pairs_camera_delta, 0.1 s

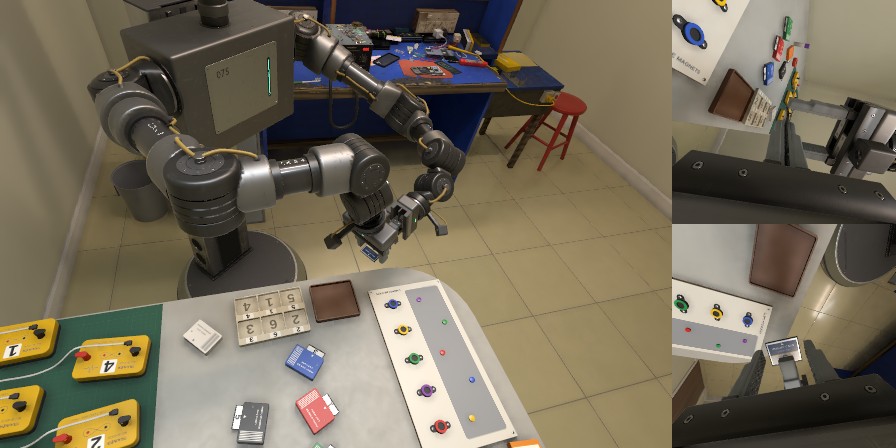R 82 57 826, 14 50 85, -70 -56 44, 54. L 95 49 840, -69 67 -28, -14 -50 -86, 2. Camera 801, 9 -67 -74

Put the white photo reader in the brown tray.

R: position x=-8 y=+4 z=-6 grip=+8 | L: position x=+0 y=+0 z=+0 grip=-2
